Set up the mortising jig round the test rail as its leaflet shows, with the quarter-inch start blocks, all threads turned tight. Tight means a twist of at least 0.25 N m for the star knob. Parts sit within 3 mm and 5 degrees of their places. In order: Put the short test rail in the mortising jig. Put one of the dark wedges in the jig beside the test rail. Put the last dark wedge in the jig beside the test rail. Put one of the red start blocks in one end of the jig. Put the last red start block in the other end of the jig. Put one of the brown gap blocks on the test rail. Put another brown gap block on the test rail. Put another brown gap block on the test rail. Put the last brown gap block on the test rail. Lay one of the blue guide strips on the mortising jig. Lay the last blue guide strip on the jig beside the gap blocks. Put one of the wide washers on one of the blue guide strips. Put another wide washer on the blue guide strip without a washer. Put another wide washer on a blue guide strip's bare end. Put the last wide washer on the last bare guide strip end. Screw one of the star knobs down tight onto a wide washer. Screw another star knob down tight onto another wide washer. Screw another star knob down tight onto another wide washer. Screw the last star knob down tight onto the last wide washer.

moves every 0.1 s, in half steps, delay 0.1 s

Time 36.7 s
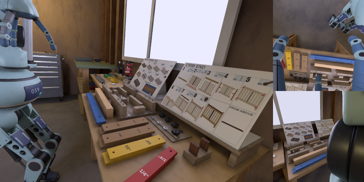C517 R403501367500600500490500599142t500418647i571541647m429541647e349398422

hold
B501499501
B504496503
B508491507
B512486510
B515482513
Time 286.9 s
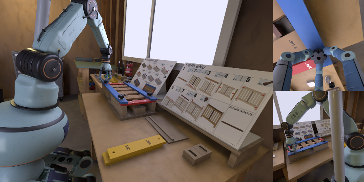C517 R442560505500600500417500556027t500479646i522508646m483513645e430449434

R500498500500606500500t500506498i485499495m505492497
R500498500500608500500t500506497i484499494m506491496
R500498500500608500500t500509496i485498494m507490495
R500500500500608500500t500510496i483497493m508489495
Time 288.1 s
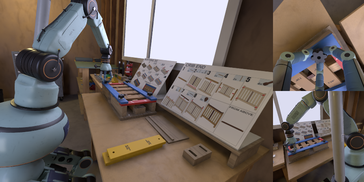C517 R442560505500600501565500576027t500478646i522507646m484513645e430448434

hold
Rt500506498i490499497m504494498
Rt500501500i500499500m500501500
Rt500498500i502501500m498501500
R498500502t500496500i503503500m496502500
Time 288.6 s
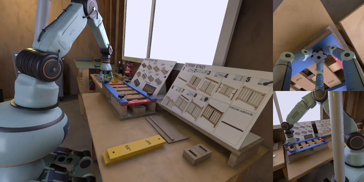C517 R442560505500600500566500575029t500477646i523506646m484514645e430448434

Rm496501500
hold
Ri501501500
R500500500
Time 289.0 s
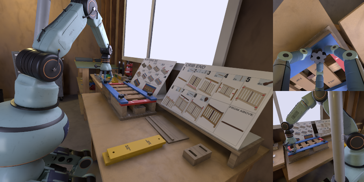C517 R442560505500600501567500575036t500473646i526509646m480516645e430448434

R500486500
R500464500
R490446490t500488500i509508500m489505501
R475436471t500482500i513512500m483507501
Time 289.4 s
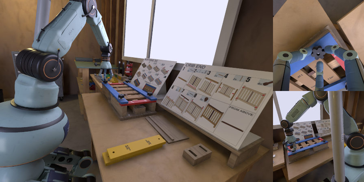C517 R442554505500600501567499575037t500473646i526510646m480516645e430447432

R461432453m484506501
R454436447i507507500m490504500
R452438445m495502500
R454442447
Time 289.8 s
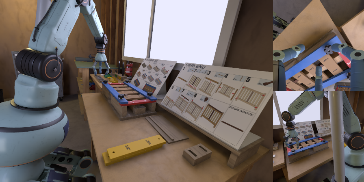C517 R433540495500600501567499575071t500456646i538521646m463522646e425438420

R459446451
R469458461
R481476477
R490490492
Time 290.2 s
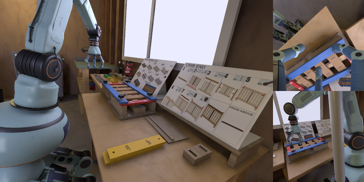C517 R425529485500600501567499575073t500455646i539522646m462523646e422432406

hold
hold
hold
hold
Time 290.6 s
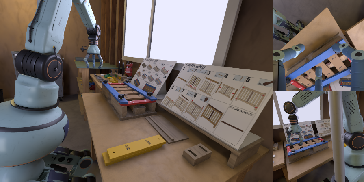C517 R424529485500600501567499575073t500455646i539522646m462523646e422432405

hold
hold
hold
hold
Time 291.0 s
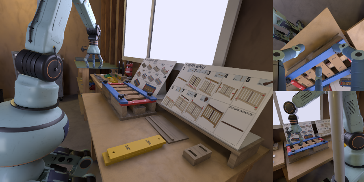C517 R424529485500600501567500575073t500455646i539522646m462523646e422432405

hold
hold
hold
hold
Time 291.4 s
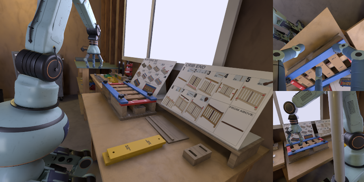C517 R424529485500600501567500575073t500455646i539522646m462523646e422432405

done
